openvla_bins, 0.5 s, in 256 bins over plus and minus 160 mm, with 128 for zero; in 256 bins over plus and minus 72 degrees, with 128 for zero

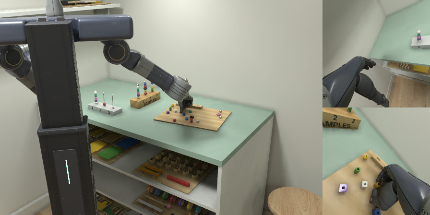R 124 25 1811, 3 92 38, 26 -38 89, 11, tips 17 29 107, 18 65 108, 6 44 74, -10 40 66, -22 39 59. L -630 -125 1661, 2 93 36, 17 35 -92, 96, tips 15 12 123, 21 -106 124, 4 -106 125, -13 -107 122, -28 -104 102. Base. Camera 683, -2 -93 -36

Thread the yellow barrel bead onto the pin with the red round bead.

128 128 128 128 128 128 2 128 131 128 129 121 128 128 128 128 128 128 128 128 128 128 128 128 128 128 128 128 255 128 128 128 128 128 128 128 128 128 128 128 128 128 128 128 128 128 128
